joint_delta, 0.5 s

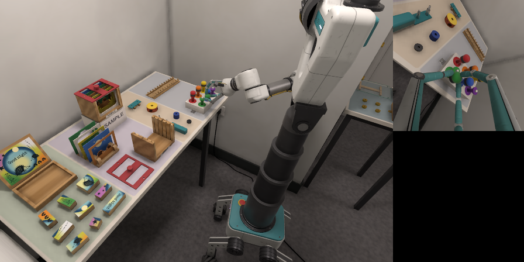R joints -25 32 -32 129 -37 -78 139, 385 -300 913, 65 -38 -66, -15 -91 38, 23, tips 0 -21 199, 10 6 198, -18 10 199. Torso joints 514. Base. Camera 216 709 1595, 16 -72 -68, -97 -25 4

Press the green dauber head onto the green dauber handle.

R532501519476537512484485t499513496i485492494m517486493 B500500500
